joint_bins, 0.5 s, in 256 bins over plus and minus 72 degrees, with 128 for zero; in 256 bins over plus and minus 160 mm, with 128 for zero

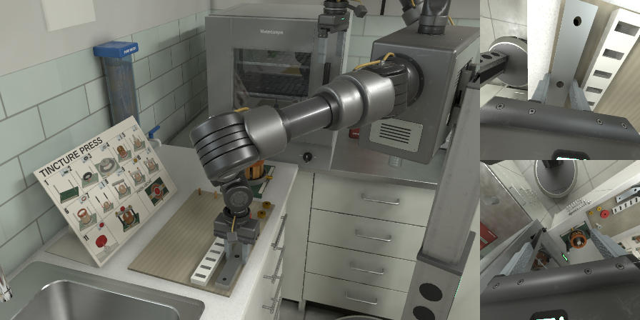R joints 140 7 -88 119 -67 47 -147, 316 -21 1386, 0 0 -100, 0 100 0, 110. L joints 81 70 -123 119 -53 -22 60, 322 440 932, 0 0 -100, 96 29 0, 36. Torso joints 909. Base. Camera -175 1093 1650, 53 -71 -46, -80 -60 0

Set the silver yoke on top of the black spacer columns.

128 128 128 128 128 128 128 255 136 131 131 136 117 131 136 60 128 128 128 128
